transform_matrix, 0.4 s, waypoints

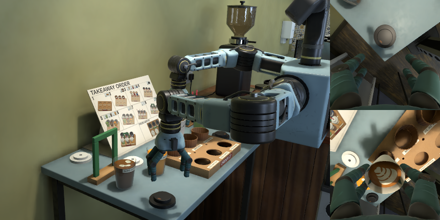R 496 76 174, 0 0 -100, -75 -67 0, 62, tips 19 -39 131, 19 39 131, -19 39 131, -19 -40 131. L 331 387 131, 0 0 -100, -64 -77 0, 85, tips 19 51 131, 19 -50 131, -19 -51 131, -19 50 131. Base. Camera -150 1172 612, 51 -80 -30, -84 -55 4
right matrix: 0.666 -0.745 0.004 0.496 -0.745 -0.667 -0.005 0.076 0.006 0.000 -1.000 0.174; gripper: 0.062; thumb: 0.019 -0.039 0.131; index: 0.019 0.039 0.131; middle: -0.019 0.039 0.131; ring: -0.019 -0.040 0.131
left matrix: 0.772 -0.636 -0.002 0.331 -0.636 -0.772 -0.004 0.387 0.001 0.004 -1.000 0.131; gripper: 0.085; thumb: 0.019 0.051 0.131; index: 0.019 -0.050 0.131; middle: -0.019 -0.051 0.131; ring: -0.019 0.050 0.131
base: 0.000 0.000 0.000

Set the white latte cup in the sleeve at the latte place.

right matrix: 0.647 -0.763 -0.014 0.495 -0.763 -0.647 0.009 0.075 -0.016 0.004 -1.000 0.146; gripper: 0.047; thumb: 0.019 -0.032 0.130; index: 0.019 0.027 0.130; middle: -0.019 0.027 0.130; ring: -0.019 -0.027 0.130
left index: 0.019 -0.051 0.131; middle: -0.019 -0.052 0.131; ring: -0.019 0.052 0.131
